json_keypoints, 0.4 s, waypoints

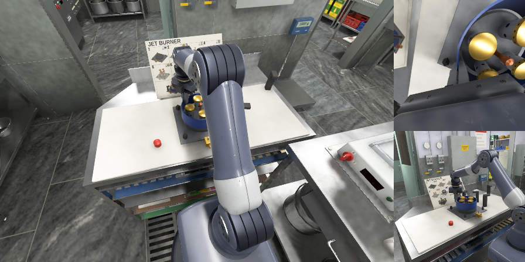R 623 42 104, 0 2 -100, -74 -67 -1, 2. Base. Head -14 52. Camera 15 136 647, 60 -15 -79, -24 -97 0
{"arm": {"points": [622.1, 40.3, 224.1, 630.6, 49.5, 104.3, 614.5, 34.9, 104.0]}, "base": [0.0, 0.0, 0.000], "head": [-0.244, 0.909]}

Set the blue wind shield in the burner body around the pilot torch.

{"arm": {"points": [622.3, 38.8, 221.9, 629.4, 46.9, 101.9, 614.6, 33.4, 101.8]}, "base": [0.0, -0.3, 0.000]}
